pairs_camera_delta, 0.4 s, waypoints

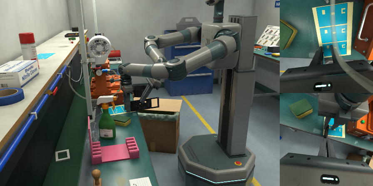R 14 45 1572, -49 83 28, -25 -44 86, 5. L -79 101 1584, 3 94 34, -32 -32 89, 34. Base. Camera 632, -3 -94 -33

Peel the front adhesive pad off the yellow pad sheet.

R: position x=-2 y=-5 z=+2 rotation rx=+2.7 ry=-0.1 rz=+0.2 grip=-5 | L: position x=+0 y=+7 z=+2 rotation rx=-0.3 ry=+0.0 rz=-0.5 | base forward=+0 left=+0 turn_left=+0.0
